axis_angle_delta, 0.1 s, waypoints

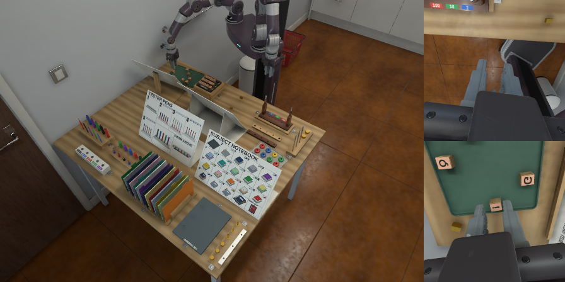R 557 -156 72, -1 1 -100, 77 64 0, 25. L 138 430 269, -1 0 -100, 35 -94 -1, 23. Base. Camera 1013 1646 1420, -24 -59 -77, -91 41 -3

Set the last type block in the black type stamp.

right position: 0.3 -0.4 -0.3; rotation: -0.69 -0.72 -0.02 0.6
left position: 0.0 0.1 0.0
base: 0.0 0.0 0.0
